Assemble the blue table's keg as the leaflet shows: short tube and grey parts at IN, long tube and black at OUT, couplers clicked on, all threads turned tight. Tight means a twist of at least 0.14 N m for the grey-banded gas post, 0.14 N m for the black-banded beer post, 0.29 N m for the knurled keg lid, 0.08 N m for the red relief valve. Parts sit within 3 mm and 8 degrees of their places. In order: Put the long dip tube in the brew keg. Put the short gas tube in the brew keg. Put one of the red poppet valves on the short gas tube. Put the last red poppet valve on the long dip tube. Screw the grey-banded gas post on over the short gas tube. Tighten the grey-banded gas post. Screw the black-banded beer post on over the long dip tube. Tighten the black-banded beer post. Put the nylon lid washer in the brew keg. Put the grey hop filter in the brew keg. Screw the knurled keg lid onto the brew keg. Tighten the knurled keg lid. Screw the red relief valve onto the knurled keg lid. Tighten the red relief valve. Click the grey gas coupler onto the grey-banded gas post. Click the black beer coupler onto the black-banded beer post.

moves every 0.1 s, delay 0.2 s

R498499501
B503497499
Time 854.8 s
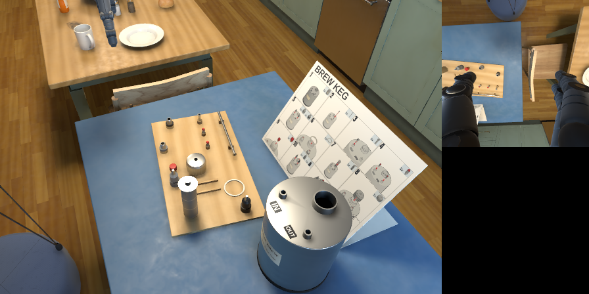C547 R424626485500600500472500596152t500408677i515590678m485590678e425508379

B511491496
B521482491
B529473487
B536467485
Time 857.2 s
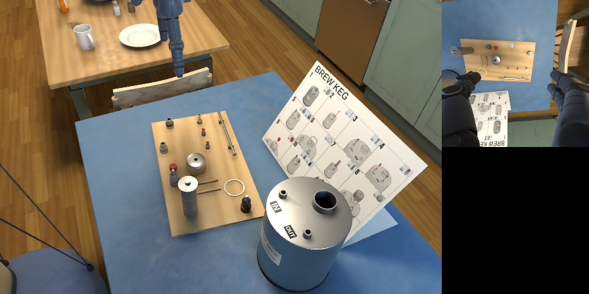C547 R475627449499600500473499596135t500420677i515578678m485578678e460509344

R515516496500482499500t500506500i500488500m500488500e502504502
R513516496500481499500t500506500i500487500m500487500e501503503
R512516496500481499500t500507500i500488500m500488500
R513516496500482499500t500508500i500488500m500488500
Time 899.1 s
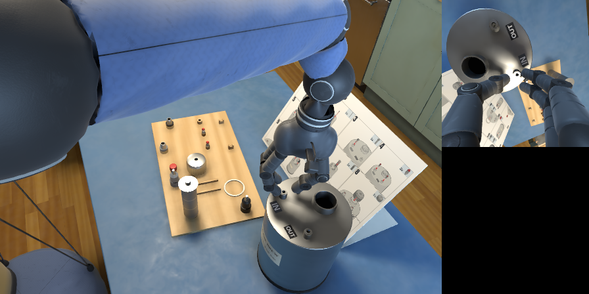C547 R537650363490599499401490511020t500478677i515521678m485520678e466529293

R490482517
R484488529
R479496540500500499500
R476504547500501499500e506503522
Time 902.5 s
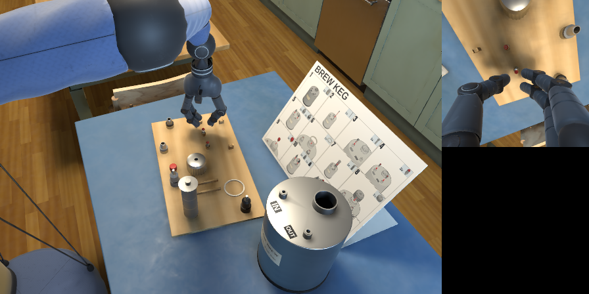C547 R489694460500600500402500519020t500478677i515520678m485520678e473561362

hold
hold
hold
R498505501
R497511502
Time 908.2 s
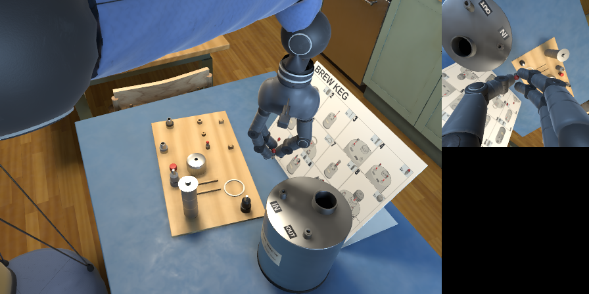C547 R532639376494600500405494532000t500489677i515513679m485509677e466526296

R503509493
R500505499
hold
R498498501
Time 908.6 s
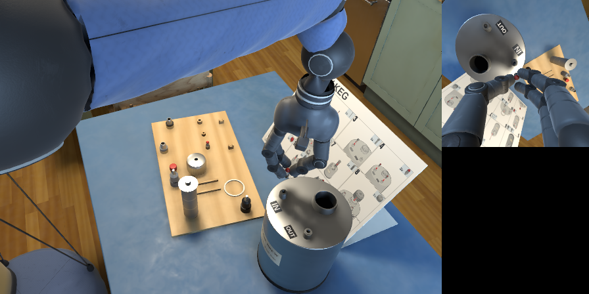C547 R537642367493600500406494534000t500489677i515513679m485509677e466528293

hold
hold
hold
R498499500
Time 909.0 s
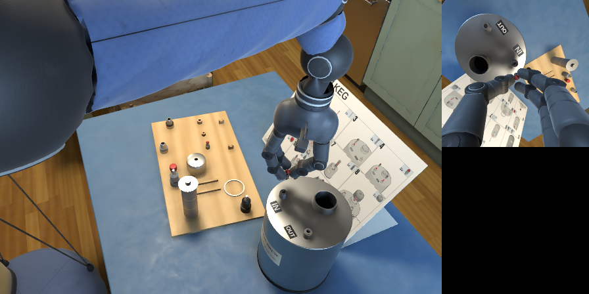C547 R537643367494600499406494534000t500489677i515513679m485509677e466528293

R498499498
R498500496
R497500496501500501500
R497501496
R498501497
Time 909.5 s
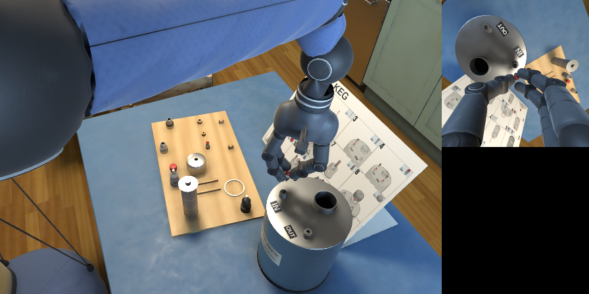C547 R537643366494600499406494534000t500489677i515513679m485509677e466529292

R498501497
R497501497
R497502498
R498502498
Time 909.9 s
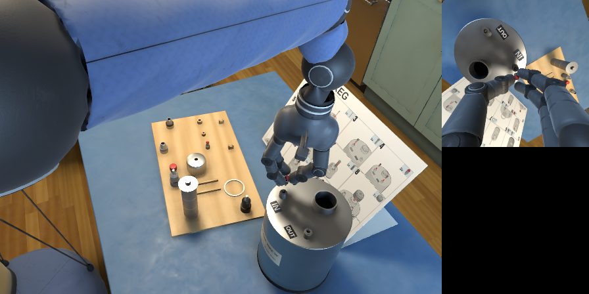C547 R537644364493600500406493533000t500489677i515513679m485509677e465529290

R498503499
R498503499
R498503500
R498502500
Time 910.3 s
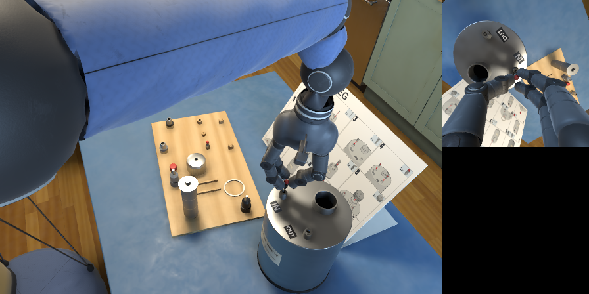C547 R536646363493600500406493533000t500489677i515513679m485509677e465531288

R498501501
R499501501
R499501501
R499501501
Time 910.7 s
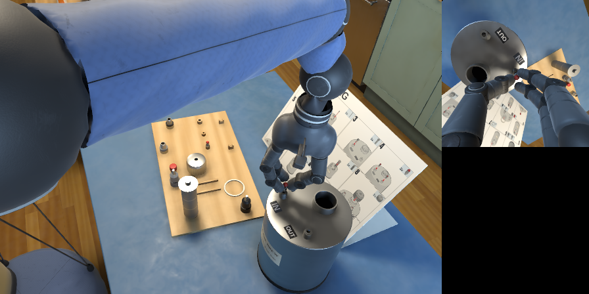C547 R536647362493600500406493533000t500489677i515513679m485509677e466531288

R498501501
hold
R498500501e501501504
R499501501
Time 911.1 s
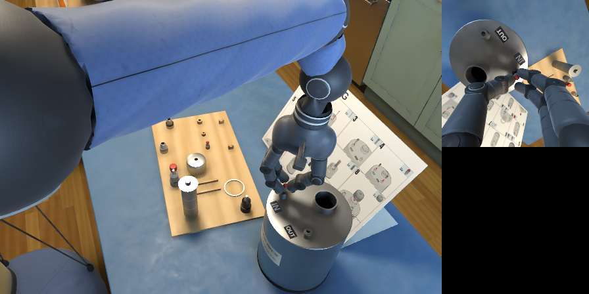C547 R536649362493600500406493533000t500489677i515513679m485509677e466532288

R499501501
R499500501
R498500501
hold
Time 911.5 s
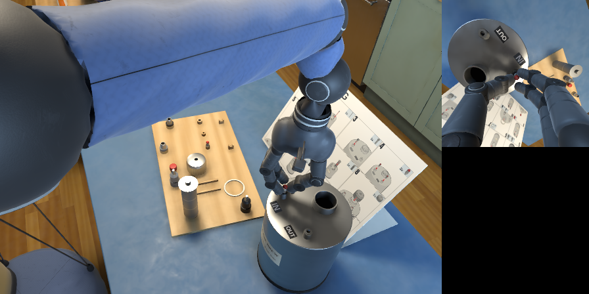C547 R536649362493600500406493533000t500489677i515513679m485509677e466532289

hold
hold
hold
Rt500502499
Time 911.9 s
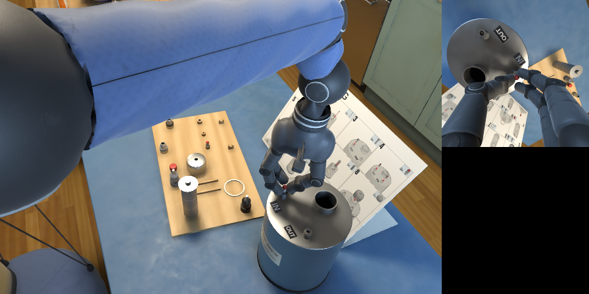C547 R536650362493600500406493533000t500489677i515513679m485509677e466532289

Rt500501500i500499500
Rt500499500i500501500m500501500
Rt500498500i500502500m500503500
Rt500496500i500504500m500504500
Rt500495500i500505500m500505500
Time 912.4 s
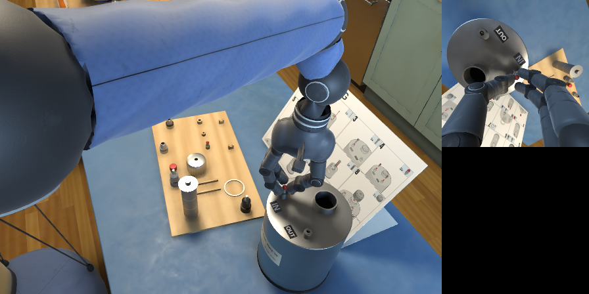C547 R536650362493600500406493533001t500488677i515514679m485509677e466532289

Rt500492500i500507500m500508501
Rt500493500i500505500m500508501
Ri500503499
hold
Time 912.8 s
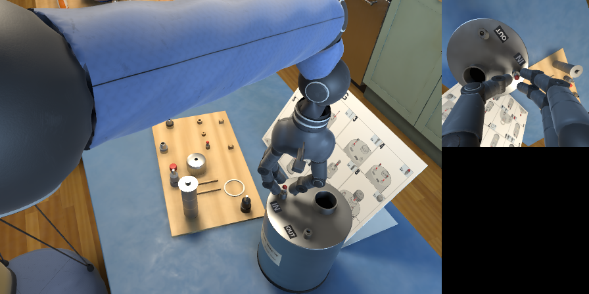C547 R536650362493600500406493533014t500481677i515519679m485516677e466532289

R499497501i500500499
R499490501
R498483502
R494482507
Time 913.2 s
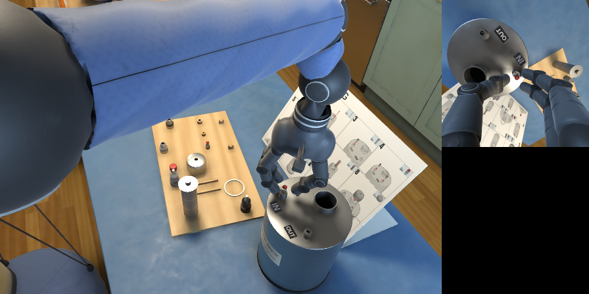C547 R536649362493600500406493533020t500478677i515521678m485520678e466532289

R490487515
R485495528
R480503539
R476511546500500499500e508506522
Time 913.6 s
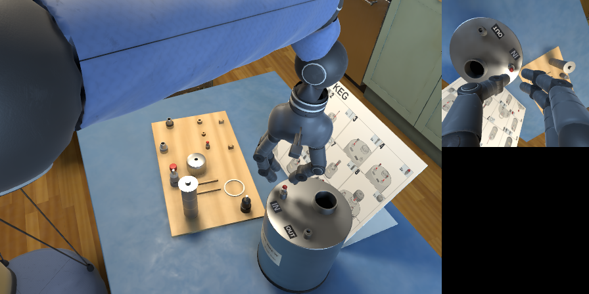C547 R533644368493600500406493534020t500478677i515521678m485520678e465529291

R474515546
R473517547500500499500
R474519546500500499500
R475521546e509514528
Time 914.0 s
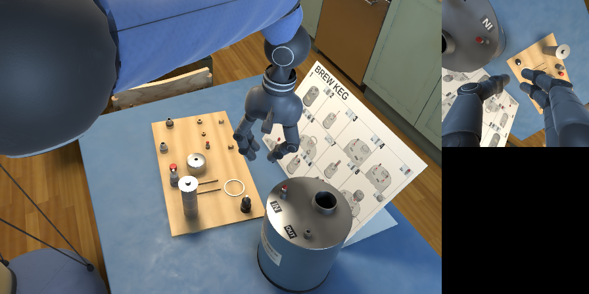C547 R523650388494600500406495534020t500478677i515521678m485520678e469532301

R475522545501500499500
R475522545501500498500
R475524544
R476525544500500499500
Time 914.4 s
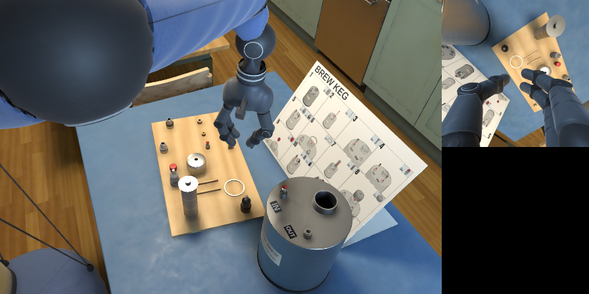C547 R514659405496600500406496534020t500478677i515521678m485520678e471536310

R476527543500500499500e506518537
R477528542
R477529541501500498500
R478532540
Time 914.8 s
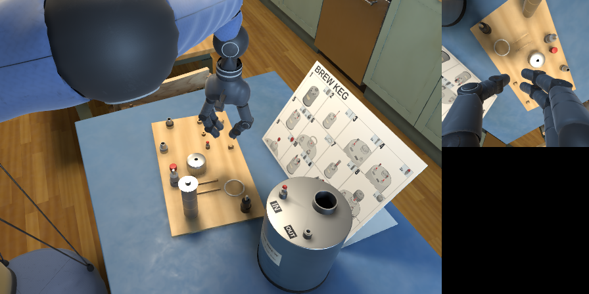C547 R504670424497600500406497534020t500478677i515521678m485520678e475543325

R479534537500500498500
R483533531
R487530523e500521525
R492524513e500516515
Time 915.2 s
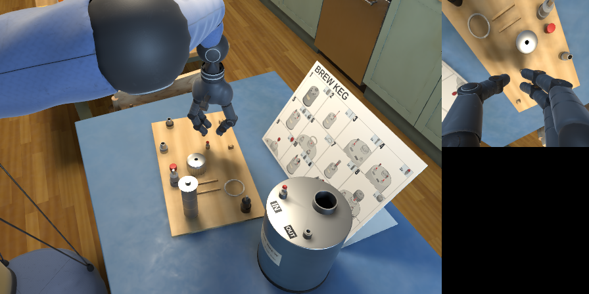C547 R495687442499600499406499534020t500478677i515521678m485520678e476556344

R495514505e501513506
R497506501501500499500
R499501501
hold
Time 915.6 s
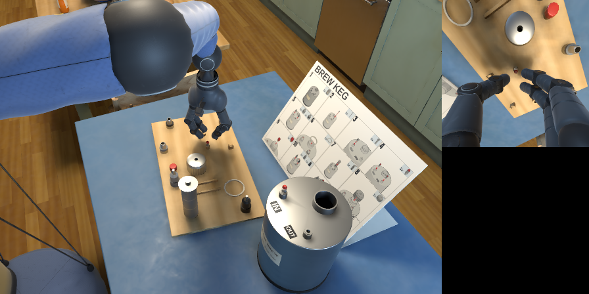C547 R493694445499600500406500534020t500478677i515521678m485520678e476560348

hold
hold
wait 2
R499505501
R498511501
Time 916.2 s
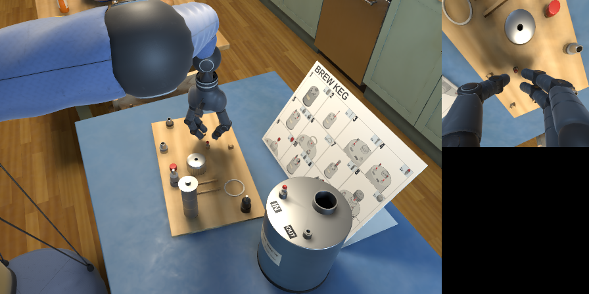C547 R493694445500600500406500534020t500478677i515521678m485520678e476561348

R498515501
R499515501
R499512500
R499507500
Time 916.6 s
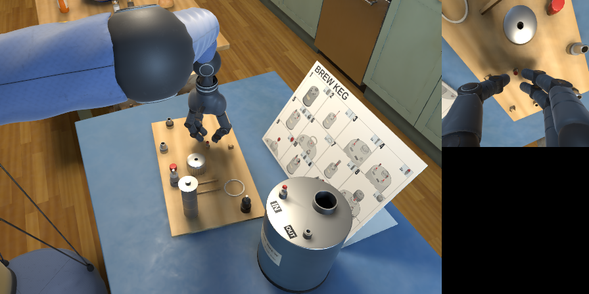C547 R493699445500600500406500534020t500478677i515521678m485520678e476564349

hold
R498500501
hold
hold
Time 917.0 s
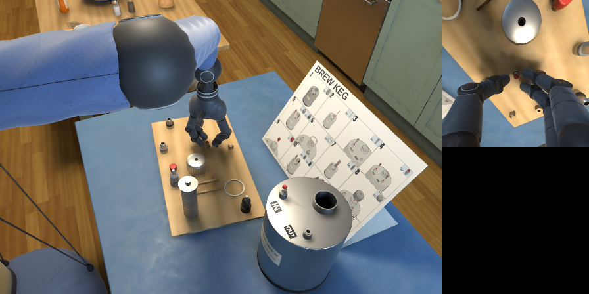C547 R493703445500600500406500534020t500478677i515521678m485520678e477566349

hold
Rt500506500i500496500m500495500
hold
Ri500496500m500495500
Rt500506500i500496500m500495500
Rt500505500i500496500m500495500
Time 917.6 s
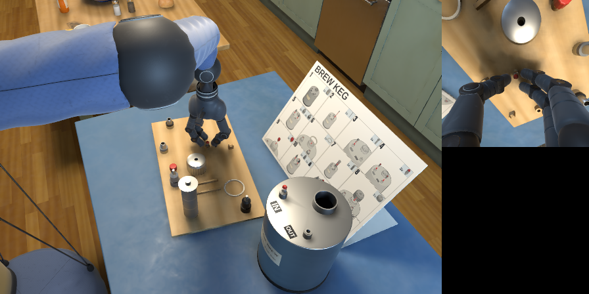C547 R493703445500600500406500534014t500482677i515518678m485517678e477566349

Rt500506500i500496500m500495500
Rt500506500i500496500m500495500
Rt500501500i500500501m500495500
Rt500503498i500498499m500499499
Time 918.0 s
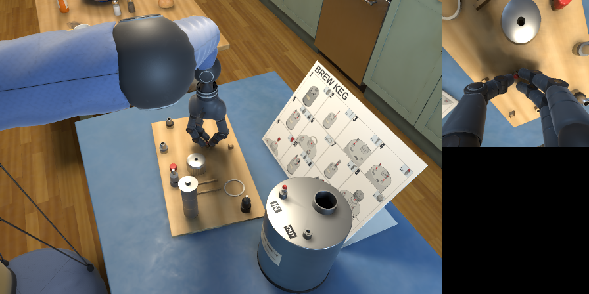C547 R493703445500600500406500534003t500488677i515514678m485512678e477566349

Rm500500499
Rt500505498i500495498m500499499
Rt500504499
Rm500498500
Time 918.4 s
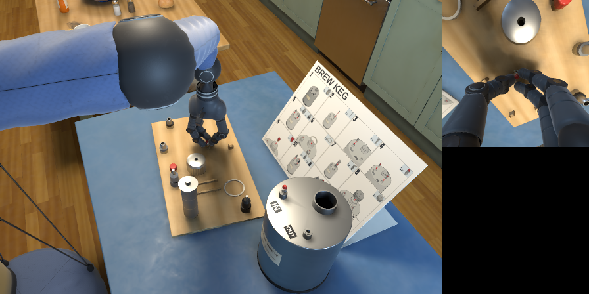C547 R493703445500600500406500534000t500490676i515514678m485509677e477566349

hold
Rt500503499
R499495500
R499487500
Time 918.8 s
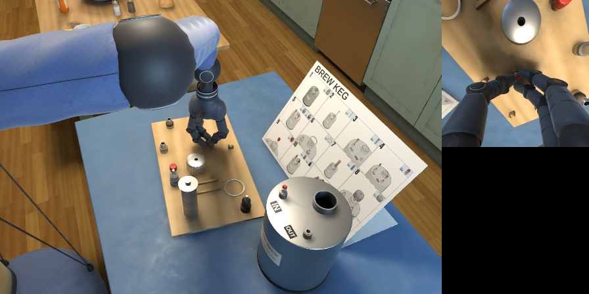C547 R493703445500600500406500534000t500490677i515514678m485507677e477566349

R500476498
R503467492e499479491
R508461483e499474483
R514459474500501501500e499473475
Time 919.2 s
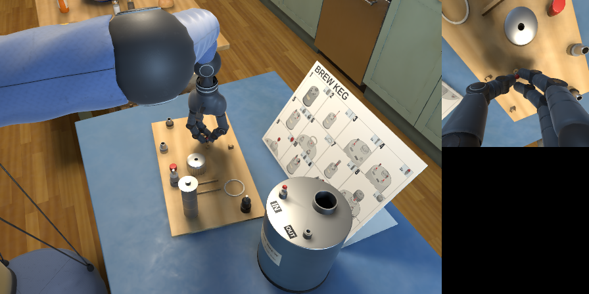C547 R493696444500600500406500534000t500490677i515514678m485507677e477563348

R518460467500502501500e499475469
R519462463499502501500e499480466
R520464461499502501500e498482466
R520466461499502502500e496481466
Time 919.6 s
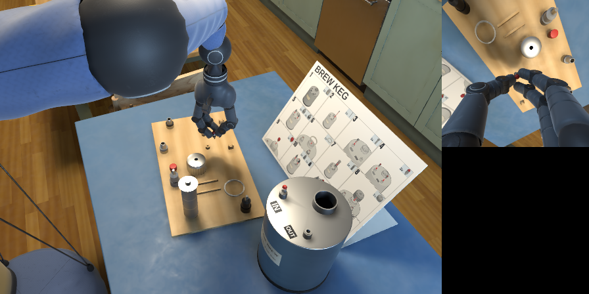C547 R500679432500600501406500535000t500490677i515514678m485507677e476551336

R521467460500502501500e495482468
R521468460500502501500e494483468
R521469458499502501500e493484469
R522470458499502501500e493486471
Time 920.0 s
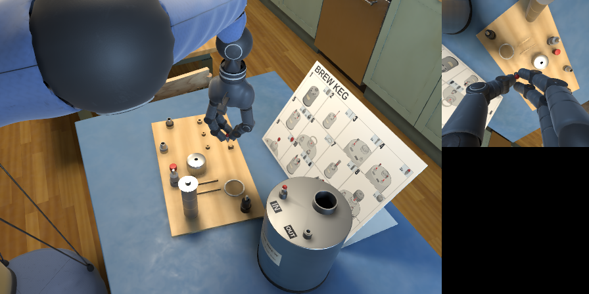C547 R509665415498600501407498538000t500490677i515514678m485507677e474542320

R522471458499502501500e493488473
R522472458499502501500e492487474
R522473457499502501500e491488474
R523474457500502501500e491489477
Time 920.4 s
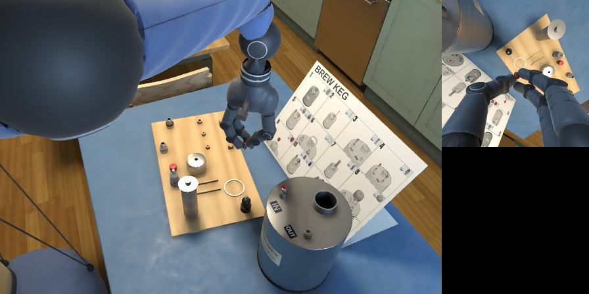C547 R520651393496600500409497541000t500490677i515514678m485507677e470533303

R523476456499502501500e491489480
R523477455499502500500e489480487
R523479455499502500500e489480489
R524480454499502500500e492489488
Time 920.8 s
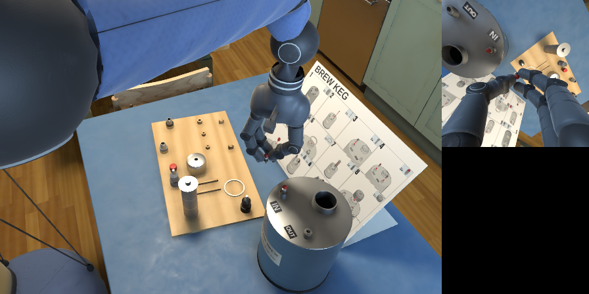C547 R529642376495600501410495543000t500490677i515514678m485507677e466528294

R525485453500502501500e496498488
R525492452500502501500e498502490
R522501458
R516510468499501500500
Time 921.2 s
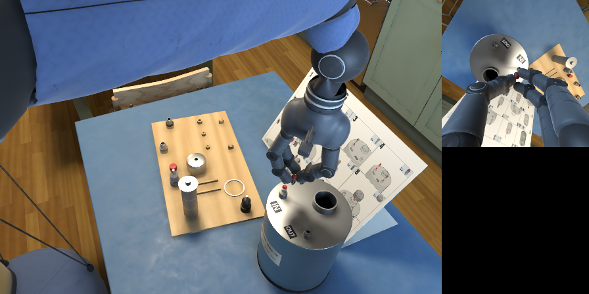C547 R542635353494600501412494546000t500490677i515514678m485507677e461522286

R510516480499501500500
R504515492
R500510498499501499500
R498503500
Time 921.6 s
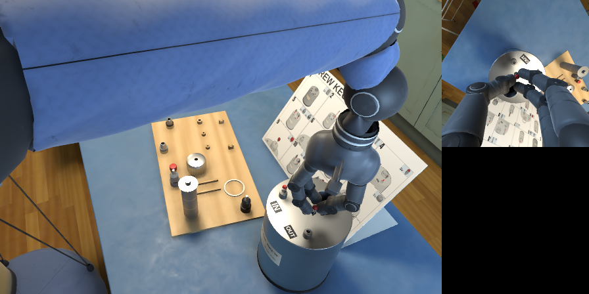C547 R547641343493600501412493547000t500490677i515514678m485507677e462525284

hold
R498498501500500500500
hold
hold
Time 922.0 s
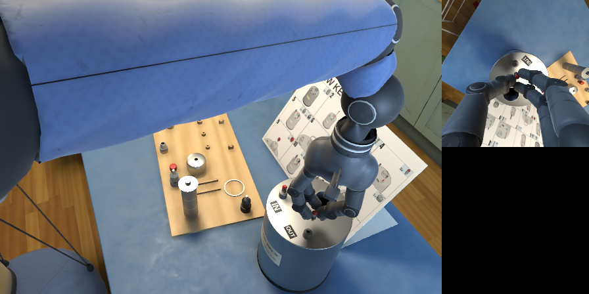C547 R547643343494600501413494548000t500490677i515514678m485507677e462527283

R498499500
R497499498
R497500497
R497501496
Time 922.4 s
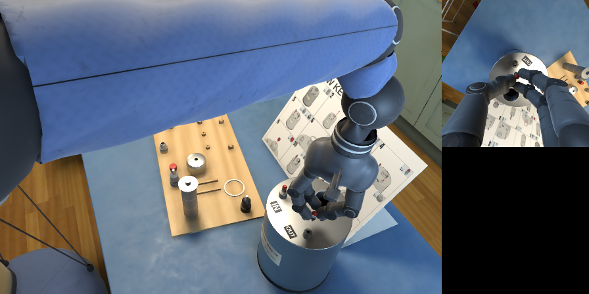C547 R547643342493600501413494548000t500490677i515514678m485507677e462527283

R497502497
R497502497
R497502498500500501500
R497502498
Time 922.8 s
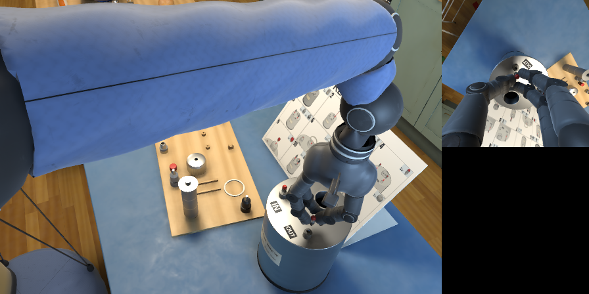C547 R547644341493600501413494548000t500490677i515514678m485507677e462528282

R498503499
R498503499
R498503500
R498502501
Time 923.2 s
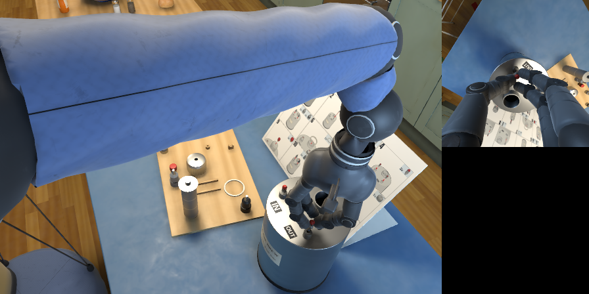C547 R546646339492600501413493548000t500490677i515514678m485507677e462529281

R499501501
R499500501
R498501501
R498501501
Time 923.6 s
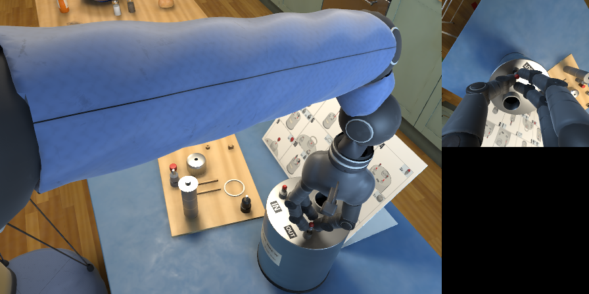C547 R546647339492600501413493548000t500490677i515514678m485507677e462530281

R498501501
R499500501
R499501501
R499501501
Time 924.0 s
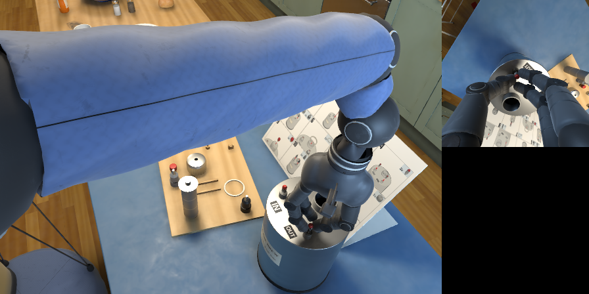C547 R546648339493600501413493548000t500490677i515514678m485507677e463530281

R498501501
R498500501
R498500501
hold
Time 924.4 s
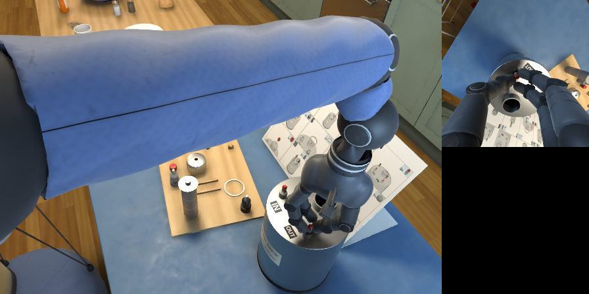C547 R546650339493600501413493548000t500490677i515514678m485507677e463531281

hold
hold
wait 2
Rt500502500i500496499
Rt500501500i500499500
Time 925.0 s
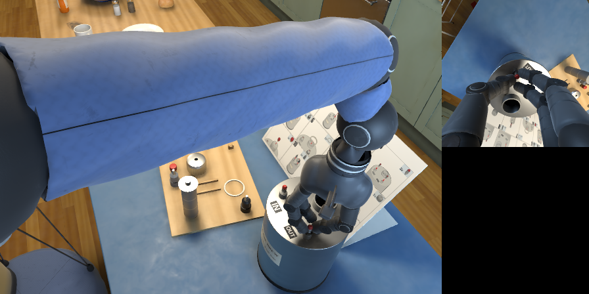C547 R546650339493600501413493548000t500490677i515514678m485507677e463531281

Rt500499500i500501500m500501500
Rt500498500i500502500m500503500
Rt500496500i500504500m500504500
Rt500494499i500505499m500506500
Rt500486500i500512500m500514501
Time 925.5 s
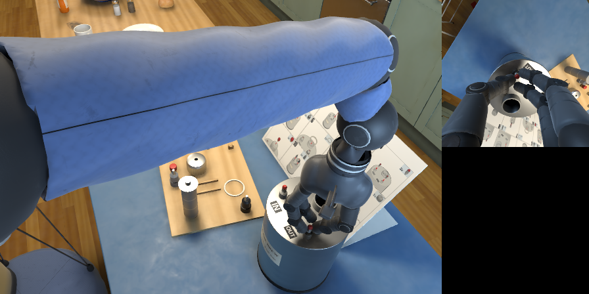C547 R546650339493600501413493548000t500489677i515516679m485508677e463531281

Rt500485500i500513500m500517501
Rt500488500i500508500
Ri500502500
hold
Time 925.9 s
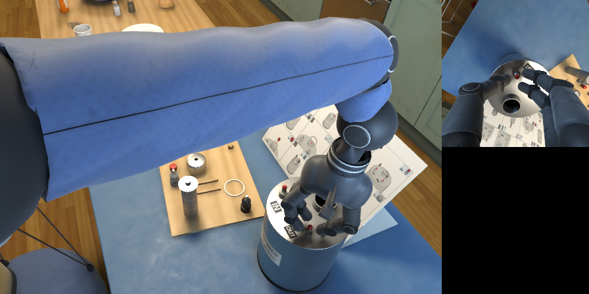C547 R546650339493600501413493548023t500477677i515525678m485519678e463531281

hold
R499496501
R499489501
R497481502
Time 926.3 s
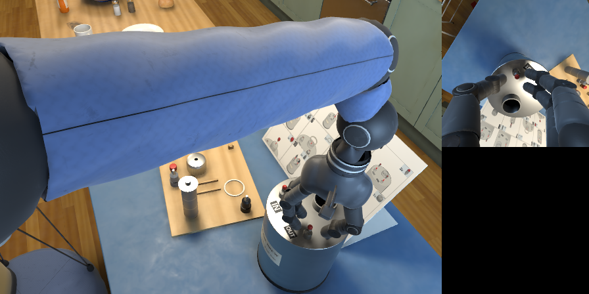C547 R546650339493600501413493548034t500471677i515528678m485527678e463531281

R494475506500499499500e497488503
R488473512500497499500e496485505
R479477523500493500500
R470486532500490500500
